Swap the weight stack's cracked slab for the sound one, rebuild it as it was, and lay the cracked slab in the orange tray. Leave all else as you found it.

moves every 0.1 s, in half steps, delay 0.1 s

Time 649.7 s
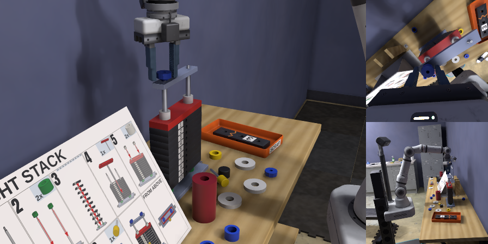C523 R487564463500600500574500567042e577498440

R500500500500476500500
hold
hold
hold
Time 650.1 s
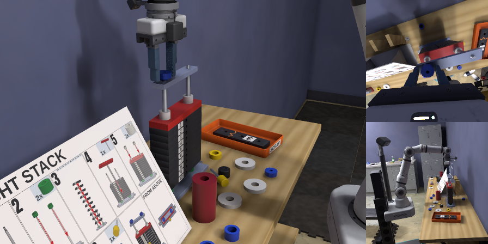C523 R487564463500600500562500579042e577498440

R500500500500502500460
R500500500500504500460
R500500500500506500460
R500500500500512500462
R498500496500538500500
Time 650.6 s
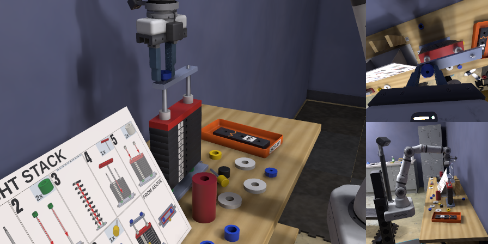C523 R487564463500600500563500577032e577498440

R498500496500570500500
R498500496500598500500
R498500496499614503500
R498500496499620503500
